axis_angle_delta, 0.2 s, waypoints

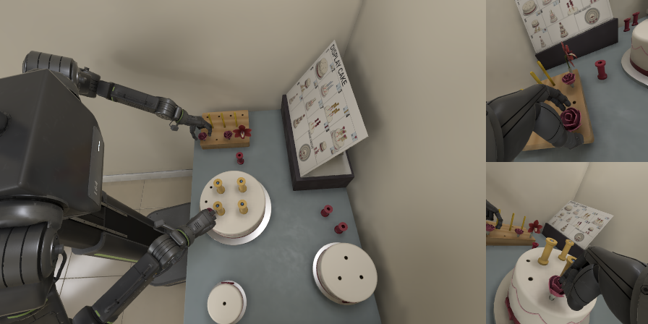R 317 -89 157, 17 41 -90, 90 32 31, 0, tips 18 37 68, 15 41 105, 5 37 62, -8 34 56, -19 32 50. L 340 295 78, 4 -28 -96, -99 -14 0, 50, tips 13 -8 105, 20 -70 105, 5 -71 105, -8 -34 56, -18 -33 50. Base. Camera 446 -340 953, 4 46 -89, 97 -23 -7

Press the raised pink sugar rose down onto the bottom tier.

right position: -0.1 0.0 -0.6; rotation: -0.43 0.90 -0.01 0.3; thumb: 0.0 0.0 0.0; index: 0.0 -0.2 -0.1; middle: 0.0 0.0 0.0; ring: 0.0 0.0 0.0; little: 0.0 0.0 0.0
left position: 0.0 0.0 0.0; gripper: 5.0; index: 0.0 0.0 0.0; middle: 0.0 0.0 0.0; ring: 0.0 0.0 0.0; little: 0.0 0.0 0.0
base: 0.0 0.0 0.0
